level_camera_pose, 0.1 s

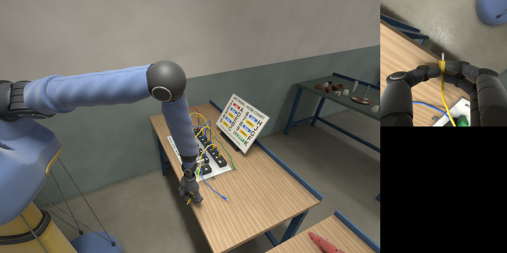R -21 964 660, 0 100 -1, -81 1 59, 4, tips 0 -16 159, 15 12 160, -15 9 161. Base. Camera 1847, -1 57 82, 100 2 0
R495741415500600499419501559004t500500500i500500500m500500500 B500500500

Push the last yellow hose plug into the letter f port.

R485746415500600499430501571000t500509495i500492496m500491495
